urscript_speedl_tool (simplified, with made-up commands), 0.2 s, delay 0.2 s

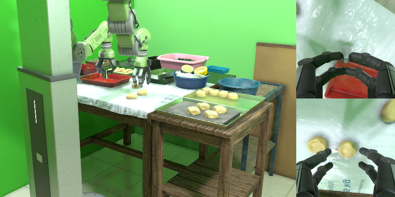R -31 463 1867, 0 100 -1, 46 1 89, 61, tips 18 -39 147, 18 39 147, -18 38 146, -18 -39 146. L -233 434 1961, 0 100 0, -98 0 19, 13, tips 18 15 131, 18 -14 131, -18 -6 131, -18 5 131. Base. Camera 530, 0 28 96, 100 -1 0

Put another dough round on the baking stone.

right: speedl(in_tool([0.000, 0.000, 0.000, 0.00, 0.00, 0.00]), a=5)
right: rq_move(131)
right: set_thumb([0.000, 0.000, 0.000])
right: set_index([0.000, 0.000, 0.000])
right: set_middle([0.000, 0.000, 0.000])
right: set_ring([0.000, 0.000, 0.000])
left: speedl(in_tool([0.000, 0.000, 0.000, 0.00, 0.00, 0.00]), a=5)
left: rq_move(255)
left: set_thumb([0.000, 0.000, 0.000])
left: set_index([0.000, 0.000, 0.000])
left: set_middle([0.000, 0.000, 0.000])
left: set_ring([0.000, 0.000, 0.000])
set_base([0.000, 0.000, 0.00])
